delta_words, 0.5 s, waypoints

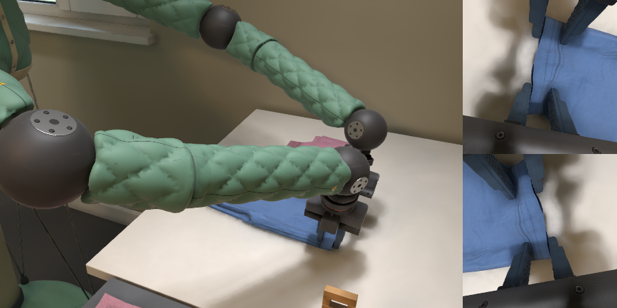R 206 604 745, 2 96 27, 89 11 -45, 26. L 242 604 821, -21 96 -19, -89 -11 45, 25. Base. Camera 622, 0 47 88, 100 0 0

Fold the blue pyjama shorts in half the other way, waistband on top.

R left 8 down 3 away 3 tipaway 0 close 20 L left 8 down 2 away 4 tipaway 0 close 19 B500500500
